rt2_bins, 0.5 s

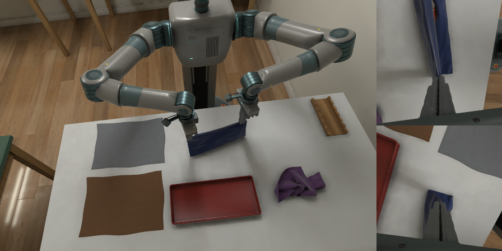R 556 -130 989, 1 1 -100, -98 -21 -1, 2. L 502 126 987, 0 0 -100, -98 -21 0, 2. Base. Camera 1057 -133 1934, -51 1 -86, 11 99 -6

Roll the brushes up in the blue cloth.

0 105 124 121 128 129 126 255 105 124 123 128 128 128 255 128 128 128
